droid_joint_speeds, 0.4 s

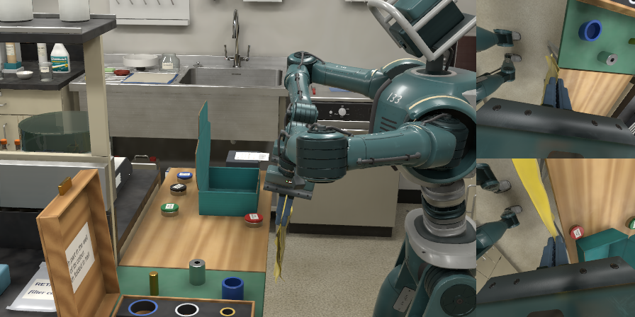R joints 97 29 -104 125 80 -85 8, 358 -89 151, 17 -11 -98, 98 -2 18, 3. L joints 97 41 -104 129 79 -78 -5, 365 124 153, 16 -1 -99, 98 -6 16, 3. Torso joints 472. Base. Camera 339 1445 760, 9 -94 -33, -100 -10 1

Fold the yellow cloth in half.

[-0.27, -0.03, -0.19, -0.30, -0.26, 0.21, -0.17, 0.95, -0.23, -0.14, -0.23, -0.29, -0.29, 0.23, -0.05, 0.95, -0.008, 0.000, 0.000, 0.000]
